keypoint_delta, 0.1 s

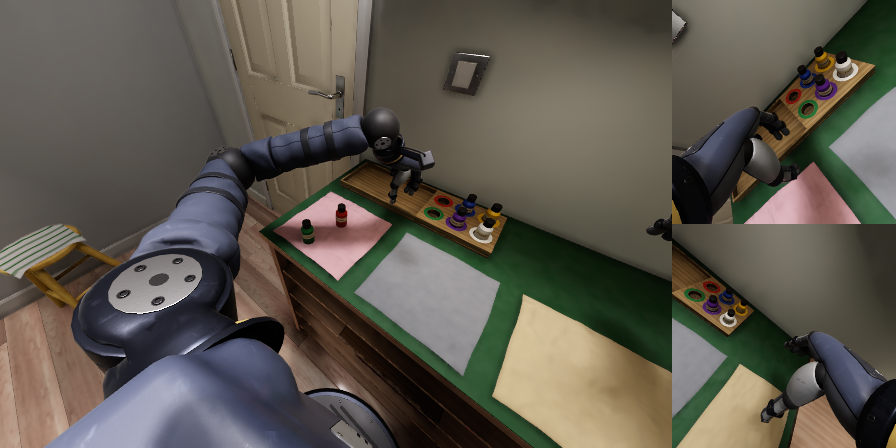R 426 231 167, 0 100 0, 60 0 80, 96, tips 15 -12 123, 21 106 124, 4 106 125, -13 107 122, -28 104 102. L 175 371 474, 0 100 0, -80 0 -61, 48, tips 15 -15 124, 23 -78 125, 6 -78 126, -10 -40 66, -21 -39 59. Base. Camera 487, 0 72 70, 100 0 0

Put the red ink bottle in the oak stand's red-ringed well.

R500500500500500500500500500 L448502501496500499504500502t500500500i500499500m500500500r500500500l501500500 B500500500
